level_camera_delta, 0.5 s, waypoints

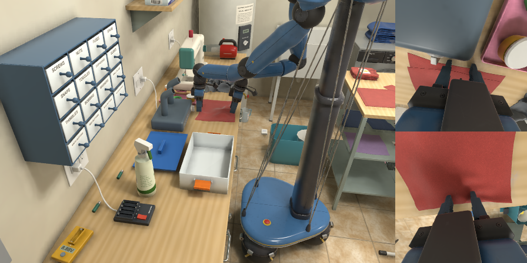R 194 868 1533, -21 98 2, 13 0 99, 44. L 7 870 1557, 0 100 0, 12 0 99, 44. Base. Camera 884, 0 55 83, 100 0 0

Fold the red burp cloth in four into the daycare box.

R501502500500499500490 L501503498501500499490 B500500500
